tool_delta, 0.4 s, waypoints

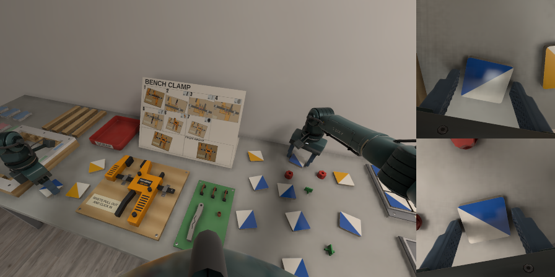R 370 553 483, 0 100 1, -78 -1 63, 66. L -561 550 352, 0 100 -1, 86 0 -51, 66. Base. Head 0 42. Camera 570, 0 67 74, 100 0 0

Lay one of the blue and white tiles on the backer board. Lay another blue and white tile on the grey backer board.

R500500500499500500500 L500501504500500501500 B500500500 E496498
